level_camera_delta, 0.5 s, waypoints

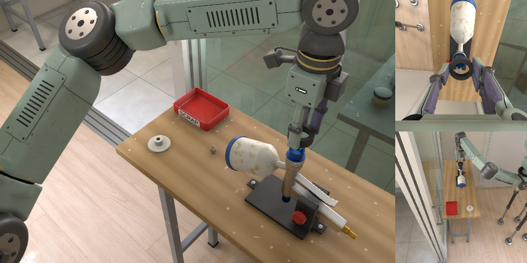R 163 479 461, 0 100 0, 62 0 79, 44. Base. Camera 714, -3 72 70, 100 5 0

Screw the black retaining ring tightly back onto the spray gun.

R498504497499500500491 B500500500
